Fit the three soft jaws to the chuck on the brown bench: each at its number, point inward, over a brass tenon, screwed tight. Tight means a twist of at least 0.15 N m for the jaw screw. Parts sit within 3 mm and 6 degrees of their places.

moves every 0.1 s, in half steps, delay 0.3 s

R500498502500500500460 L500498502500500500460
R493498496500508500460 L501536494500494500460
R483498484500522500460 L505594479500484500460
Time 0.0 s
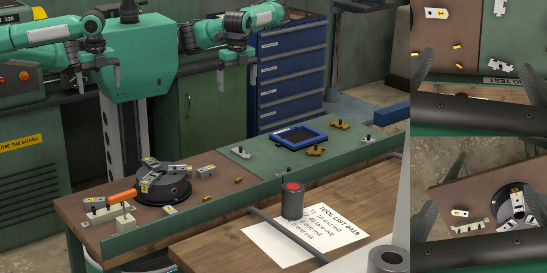C525 R411659692500600500589500545110e319619695 L523660697501600500589500546110e562619781

R468500461500548500460 L514626452500466500460
R452500437500574500460 L521618421500448500460e476550439
R435498420500590500480 L526608399500434500480e457548422
R426498416500598500500 L527604387498426500500e442556408
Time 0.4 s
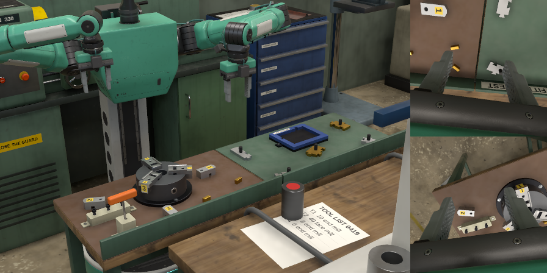C525 R408659688499600500596500528043e316621696 L525676692500600500582500557043e562626776

R427498418498600500500 L530604386498426500500e431568405
R433498420498596500500 L529604388498426500500e414574403
R446498435500580500500 L527602406498436500500
R463498456500556500500 L519596431499452498500
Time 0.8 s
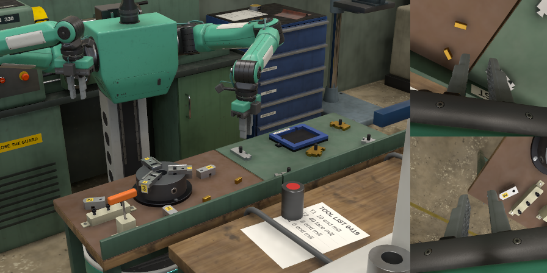C525 R394659670500600501592500460023e308625701 L531699668500600501545499589023e551637759

R482496479498530501500 L514576460499472498500
L506550485496488499500
R501496504 L504524499496496499500
hold
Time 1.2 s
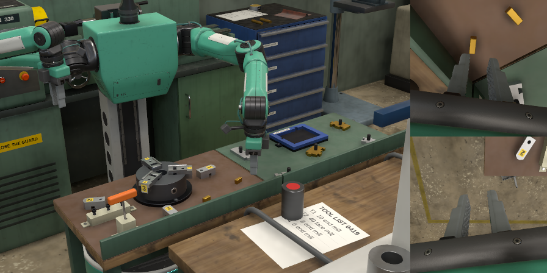C525 R385660659500600501566500425023e305628702 L535719652500600502510498599023e535652745

hold
hold
hold
hold
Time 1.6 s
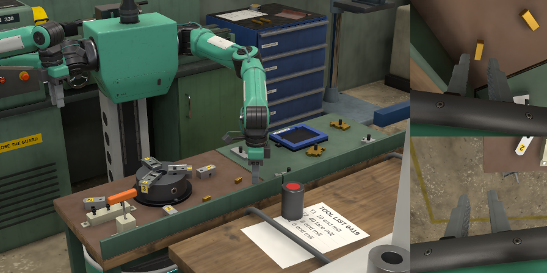C525 R385659659500600500566500424023e305628702 L535723652500600500508500600023e535654744

hold
R502494507 L500496508
R502494507 L500496508
hold
hold
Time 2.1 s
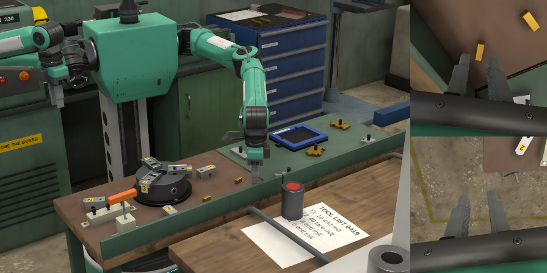C525 R385659659500600500566500425023e305628702 L535723652500600500508500600023e535654745

hold
L499510504
L497522503
L497528503
L500526502
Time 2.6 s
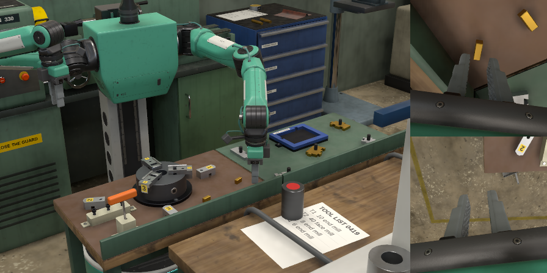C525 R385659659500600500566500425023e305628702 L535722652500600500508500600023e535654745

L501522504
L499516504
L499508504
L499504504
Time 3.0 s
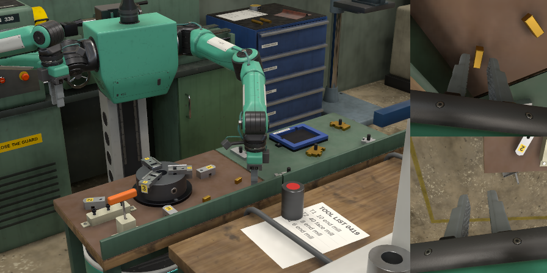C525 R385659659500600500566500425023e305628702 L535729652500600500508500600023e534658744

hold
L501498504500500502477
hold
hold
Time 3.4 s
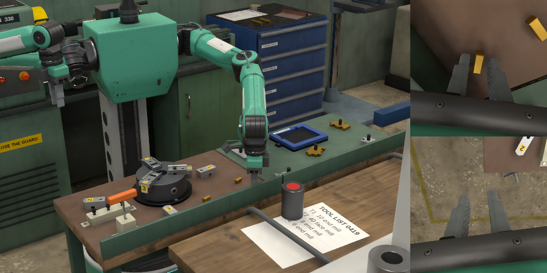C525 R385659659500600500566500425023e305628702 L535731652500600500508500600023e534658744

L499498504
hold
hold
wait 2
L495478503
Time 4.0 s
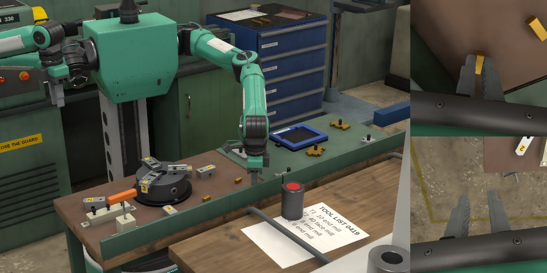C525 R385659659500600500566500425023e305628702 L535731652500600500508500600008e534659744

L485454503500502500500
L455420499500506500500
L423396496500510500500
L392394494500514500500
L372408494500518500500
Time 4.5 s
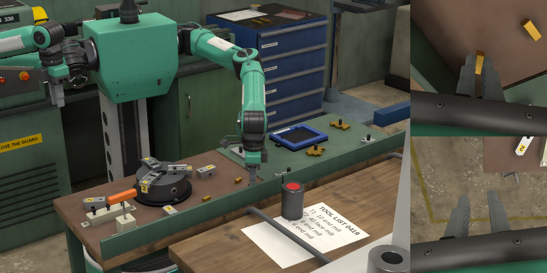C525 R385659659500600500566500425023e305628702 L530722652499600500510500599008e535653744

L366442492500520500500
L366472492500520500500
L366492492500518502500
L366496492500518502500
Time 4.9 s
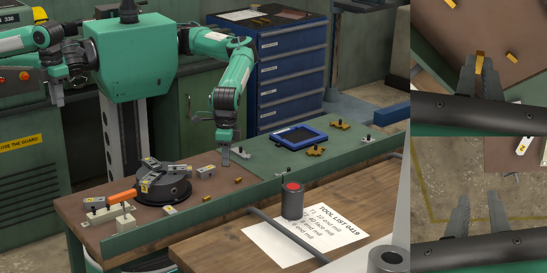C525 R385659660500600500566500425023e305628703 L508704650500600500521500598008e529644742

L366500492500518500500e406506471
L368502495500518500500e398504471
L384504494498516500500e407510477
L406506496498514501500
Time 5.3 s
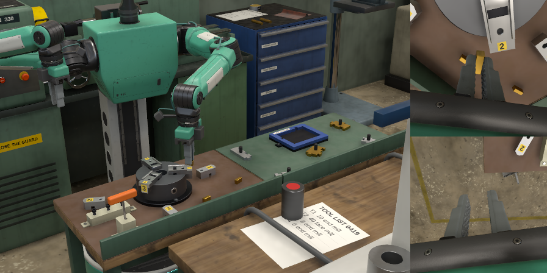C525 R385659659500600500566500425023e305628702 L476703647500600500535500594008e510643734

L443506498500510502500
L475502502
hold
L501498504
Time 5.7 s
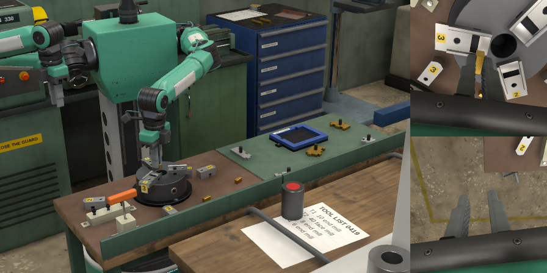C525 R385659659500600500566500425023e305627702 L456705645500600500545500589008e495645731

hold
hold
L501512502
L502524500
L501526502
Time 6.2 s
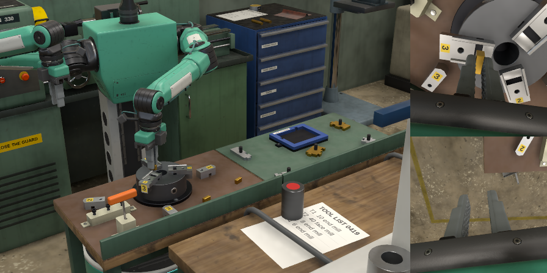C525 R385659659500600500566500425023e305627702 L455705645500600500545500589008e494645731

L503518505
L502516507
L502520507
L502530507
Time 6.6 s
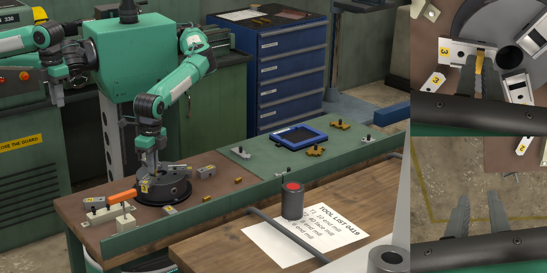C525 R385659659500600500566500425023e305627702 L455710645500600500545500589008e493648730

L502530507
L502528507
hold
L502528507502500499500
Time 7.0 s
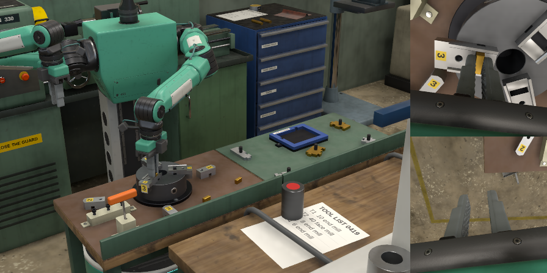C525 R385659660500600500566500425023e305627702 L455712645500600499545501589008e494649730

hold
L502526507
L501514504
L501502504502500499511
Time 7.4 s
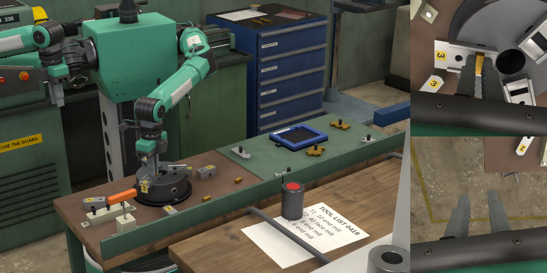C525 R385659660500600500566500425023e305627702 L455712645500600499545501589008e494649730

L499498504
hold
hold
L501494504
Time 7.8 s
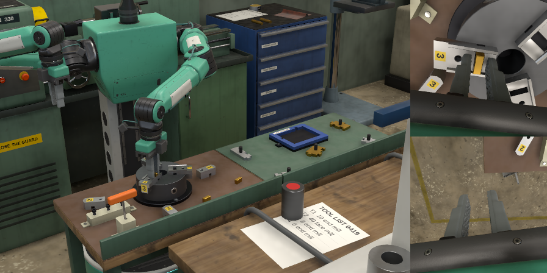C525 R385659659500600500566500425023e305628702 L455712645500600501545499589019e493649730

L501486504
L503474505
L508454510
R503498503 L518438521
